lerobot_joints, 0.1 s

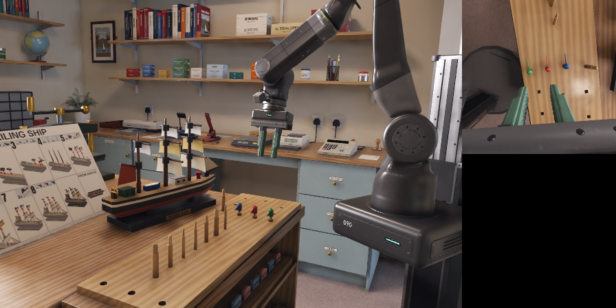R joints 56 22 106 16 51 -93, 252 -307 211, 20 10 -98, 45 -89 0, 30. Torso joints 488. Base. Camera 928 543 403, -54 -82 -18, -84 54 3
{"j1.pos": 55.7, "j2.pos": 21.9, "j3.pos": 106.4, "j4.pos": 16.2, "j5.pos": 50.9, "j6.pos": -92.5, "grip.pos": 27, "t1.pos": 488.4, "forward.pos": 0.0, "left.pos": 0.0, "turn_left.pos": 0.0}

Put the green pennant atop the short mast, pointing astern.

{"j1.pos": 56.9, "j2.pos": 27.1, "j3.pos": 110.8, "j4.pos": 22.0, "j5.pos": 42.8, "j6.pos": -101.4, "grip.pos": 27, "t1.pos": 488.4, "forward.pos": -0.2, "left.pos": -0.1, "turn_left.pos": 0.0}
